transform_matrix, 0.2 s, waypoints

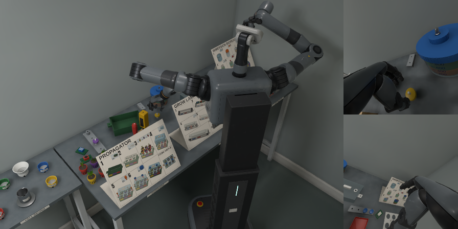R 551 -209 519, 1 0 -100, 97 26 1, 70, tips 17 -13 122, 29 104 124, 6 44 75, -13 40 66. L 453 380 80, 1 0 -100, -38 -93 -1, 44, tips 17 -16 123, 26 -77 124, 6 -76 124, -13 -40 66. Base. Camera -1166 468 1366, 77 -9 -64, -13 -99 -1
right matrix: -0.260 0.966 0.005 0.551 0.966 0.260 0.001 -0.209 -0.001 0.005 -1.000 0.519; gripper: 0.070; thumb: 0.017 -0.013 0.122; index: 0.029 0.104 0.124; middle: 0.006 0.044 0.075; ring: -0.013 0.040 0.066
left matrix: 0.926 -0.377 0.007 0.453 -0.377 -0.926 0.003 0.380 0.005 -0.006 -1.000 0.080; gripper: 0.044; thumb: 0.017 -0.016 0.123; index: 0.026 -0.077 0.124; middle: 0.006 -0.076 0.124; ring: -0.013 -0.040 0.066
base: 0.000 0.000 0.000

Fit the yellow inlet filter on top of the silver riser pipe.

right matrix: -0.267 0.964 0.005 0.552 0.964 0.267 0.000 -0.210 -0.002 0.005 -1.000 0.519; thumb: 0.017 -0.013 0.121; index: 0.029 0.106 0.124
left matrix: 0.926 -0.377 0.007 0.453 -0.377 -0.926 0.003 0.380 0.005 -0.006 -1.000 0.068; gripper: 0.046; thumb: 0.017 -0.014 0.124; index: 0.027 -0.078 0.124; middle: 0.006 -0.078 0.124; ring: -0.013 -0.041 0.066
base: 0.000 0.000 -0.001
